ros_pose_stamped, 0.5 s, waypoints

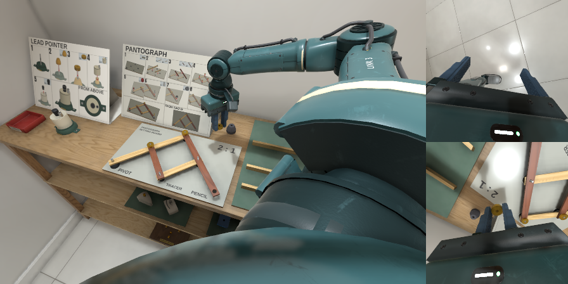R 406 -457 972, 0 1 -100, 26 97 1, 24. L 200 254 547, -31 47 -82, 92 -6 -39, 110. Base. Head -48 46. Camera 82 -60 1427, 46 -52 -72, -75 -66 0
right_pose: {position: {x: 0.4055, y: -0.4573, z: 0.9718}, orientation: {x: -0.131, y: -0.991, z: -0.004, w: 0.001}}
right_gripper: {position: 0.0238}
left_pose: {position: {x: 0.2001, y: 0.2542, z: 0.5470}, orientation: {x: -0.728, y: -0.617, z: -0.036, w: 0.295}}
left_gripper: {position: 0.1100}
base: {forward: 0.0000, left: 0.0000, turn_left: 0.000}
head: {pan: -0.846, tilt: 0.810}

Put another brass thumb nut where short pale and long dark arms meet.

right_pose: {position: {x: 0.4084, y: -0.3587, z: 0.9377}, orientation: {x: 0.142, y: -0.990, z: -0.002, w: 0.001}}
right_gripper: {position: 0.0004}
left_pose: {position: {x: 0.2003, y: 0.2544, z: 0.5471}, orientation: {x: -0.729, y: -0.617, z: -0.036, w: 0.295}}
base: {forward: -0.0001, left: 0.0000, turn_left: 0.000}
